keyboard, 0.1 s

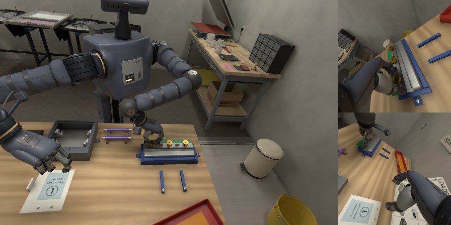R -282 471 296, 0 100 0, 100 0 -8, 62, tips 15 8 125, 24 86 125, 6 86 125, -10 40 66, -22 39 60. L 3 601 533, 0 100 0, -96 0 -29, 21, tips 16 -28 125, 24 -64 125, 6 -65 126, -10 -40 66, -22 -39 60. Base. Camera 670, 8 61 78, 99 -13 0

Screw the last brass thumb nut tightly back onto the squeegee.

L> d1 e7 x15 thumb 0 -5 -1 index -1 2 0 middle 0 2 -1 ring 0 0 -1 little 1 -1 -2
